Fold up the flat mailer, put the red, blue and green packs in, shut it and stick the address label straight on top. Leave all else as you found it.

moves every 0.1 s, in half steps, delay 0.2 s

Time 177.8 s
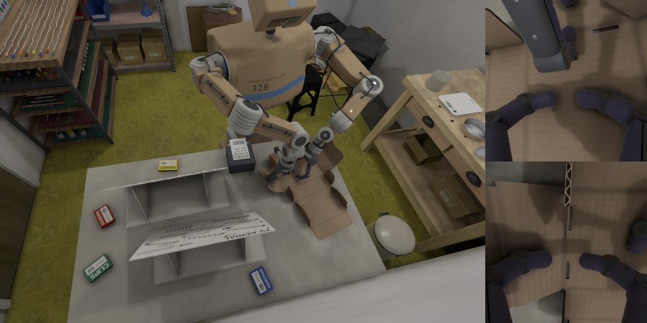C559 R551736375498600504591500542027t500478630i500521630e504641378 L569740381455579458460524588019t500518630i500483630e637667447

R522486450483500493500
R522492450483500493500
R520496449483500493500
R515498459485500493500
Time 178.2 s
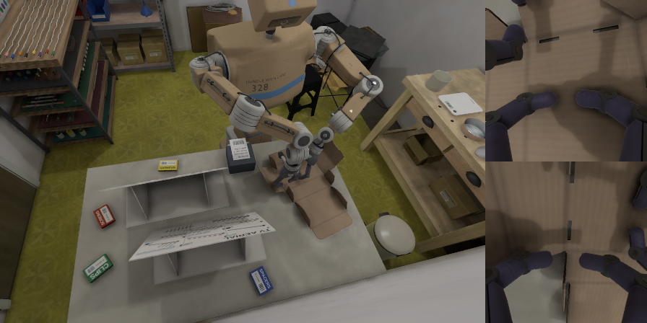C559 R556732363503600492591500542026t500478630i500521630e506638380 L569740381455579458460524588019t500518630i500483630e637667447

R512498471489500493500
R505498484
hold
R498498502498500500500
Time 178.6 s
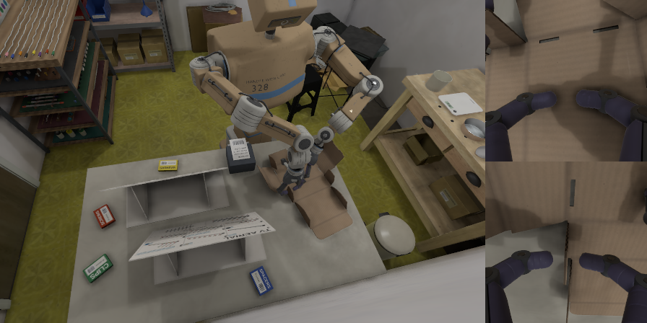C559 R560732355508598483591500541026t500478630i500521630e507639380 L569740381455579458460524588019t500518630i500483630e637667447

R498498502 Lt500506505
hold
Rt500505500i500496500
hold
R498498500i500496501 Lt500507505
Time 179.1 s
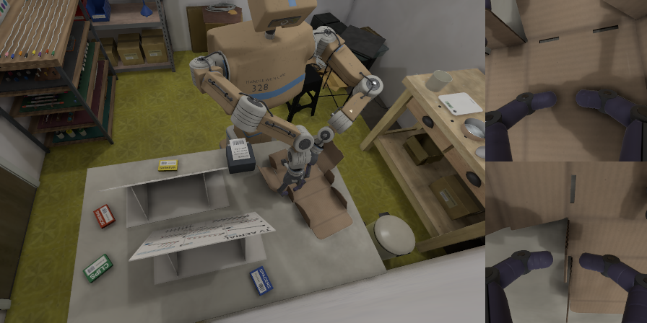C559 R560732354508598482591500541026t500478630i500521630e507639380 L569740381455579458460524588019t500518630i500483630e637667447

Rt500503500i500496500
Ri500495500
Rt500503500i500495500
R500498500500498500500t500503500i500495500
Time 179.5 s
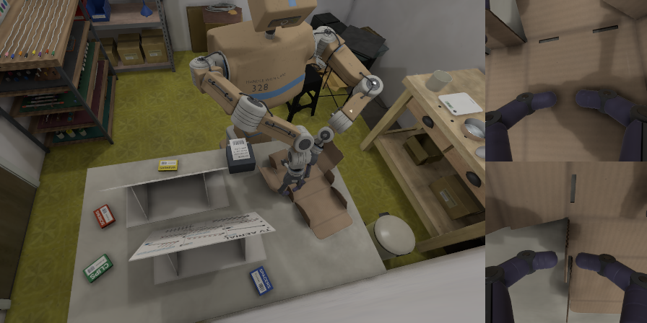C559 R560732354508598482591500542017t500483630i500517631e507640380 L569740381455579458460524588019t500518630i500483630e637667447

Rt500504500i500495500
Rt500504500i500495500
Rt500504500i500495500
Rt500504500i500495500
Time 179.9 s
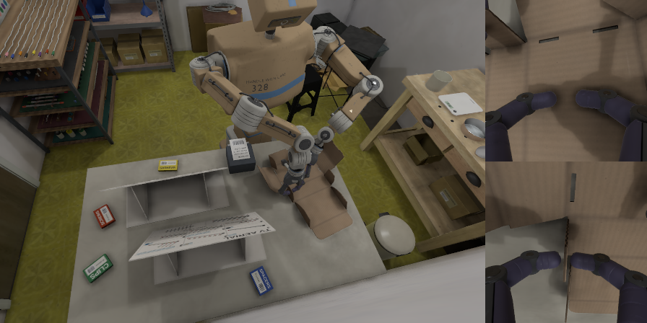C559 R560732354508598482591501542008t500487630i500511631e508640381 L569740381455579458460524588019t500518630i500483630e637667447

Rt500504500i500496500
Rt500502498i500496497
Rt500507494i500487491
Rt500512490i500479484
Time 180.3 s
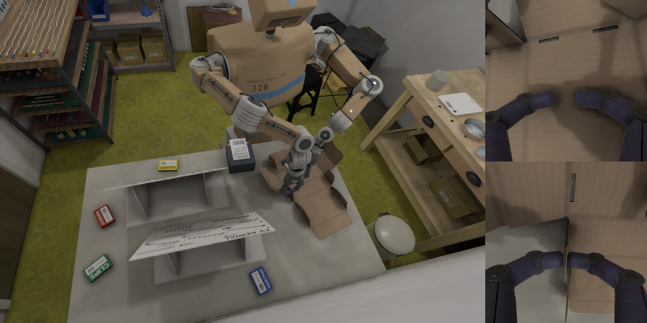C559 R560732354508598482591501542000t500491631i500507631e508640381 L569740381455579458460524588019t500518630i500483630e637667447

R496498500t500513490i500478483
R496498500t500514490i500477483
hold
hold
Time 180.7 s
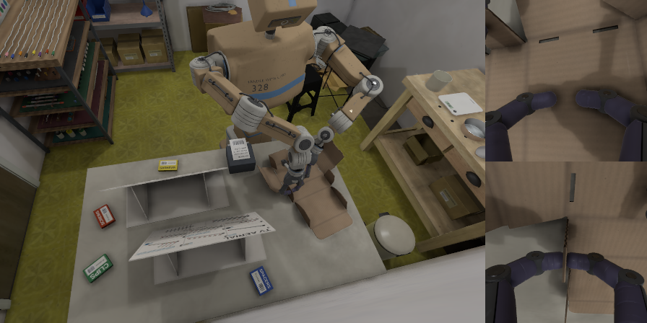C559 R560732354508598483591500542000t500492629i500506630e508640381 L569740381455579458460524588019t500518630i500483630e637667447

hold
R491498507492500497500e490490495 Lt500508504
R487496517485500493500e481480490
R480496531477500490500e475480488
